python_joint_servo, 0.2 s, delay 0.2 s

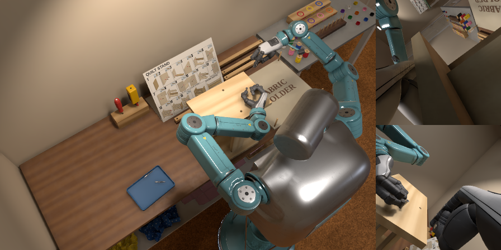R joints 64 52 -35 91 -59 74 133, 478 -196 1263, 9 49 -87, 16 85 50, 0, tips 21 44 80, 17 48 125, 6 44 75. L joints 97 4 -109 125 -8 -83 24, 423 -110 1223, 100 0 -9, 0 100 -7, 5, tips 18 -32 106, 18 -62 108, 7 -43 74. Torso joints 427. Base. Camera -163 575 2397, 43 -28 -86, -57 -82 -2
right.servo_j([1.111, 0.899, -0.615, 1.594, -1.033, 1.290, 2.324])
right.gripper.move(0.000)
right.move_thumb(0.021, 0.044, 0.080)
right.move_index(0.017, 0.048, 0.125)
right.move_middle(0.006, 0.044, 0.075)
left.servo_j([1.688, 0.078, -1.906, 2.176, -0.139, -1.457, 0.415])
left.gripper.move(0.005)
left.move_thumb(0.018, -0.032, 0.106)
left.move_index(0.018, -0.062, 0.108)
left.move_middle(0.007, -0.043, 0.074)
torso.move(0.427)
base.move(0.000, 0.000, 0.000)

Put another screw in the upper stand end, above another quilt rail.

right.servo_j([1.112, 0.899, -0.615, 1.593, -1.034, 1.290, 2.324])
right.move_thumb(0.021, 0.044, 0.081)
left.servo_j([1.694, 0.060, -1.877, 2.229, -0.112, -1.522, 0.390])
left.gripper.move(0.006)
left.move_middle(0.007, -0.043, 0.073)
